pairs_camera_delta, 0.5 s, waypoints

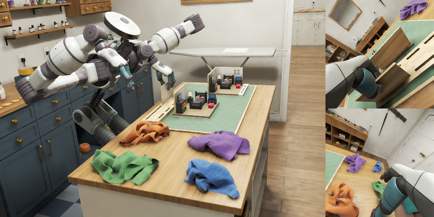R -185 -101 1407, 8 94 34, 68 20 -71, 119, tips 21 -14 152, 30 130 154, 6 130 155. L 28 -137 1992, 17 82 54, -92 -7 39, 2, tips 22 -46 153, 33 -69 154, 9 -68 155. Base. Camera 670, -7 -94 -34

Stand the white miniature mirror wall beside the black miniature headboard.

R: position x=+0 y=+0 z=+0 thumb thumb_x=+0 thumb_y=+0 thumb_z=+0 middle middle_x=+0 middle_y=+0 middle_z=+0 | L: position x=+18 y=-32 z=-1 rotation rx=-0.1 ry=+1.1 rz=+0.1 grip=-2 thumb thumb_x=+2 thumb_y=-22 thumb_z=-9 index index_x=-2 index_y=+11 index_z=-4 middle middle_x=-1 middle_y=+13 middle_z=-6 | base forward=+0 left=+0 turn_left=+0.0
